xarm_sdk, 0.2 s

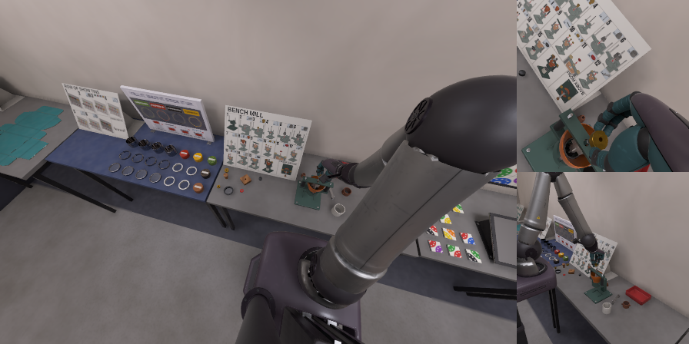R 439 0 1062, 1 1 -100, 91 42 1, 21, tips 15 28 124, 23 64 125, 6 64 125, -10 43 56, -22 42 51. Base. Camera 7 171 1716, 50 14 -85, 26 -97 0
arm.set_servo_cartesian([439.4, 0.3, 1062.4, 179.2, -0.5, 114.9])
arm.set_gripper_position(183)
arm.move_thumb(14.9, 28.4, 124.2)
arm.move_index(23.4, 63.7, 124.9)
arm.move_middle(6.3, 64.4, 125.2)
arm.move_ring(-10.2, 42.9, 56.0)
arm.move_little(-22.1, 41.7, 50.9)
base.move(0.0, 0.0, 0.0)

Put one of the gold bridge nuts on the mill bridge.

arm.set_servo_cartesian([451.2, -51.3, 1047.9, 179.8, -0.6, 117.9])
arm.set_gripper_position(50)
arm.move_thumb(15.9, 40.4, 121.2)
arm.move_index(23.5, 58.7, 123.9)
arm.move_middle(6.3, 58.4, 123.2)
arm.move_ring(-10.6, 42.4, 56.4)
arm.move_little(-21.8, 41.7, 50.8)
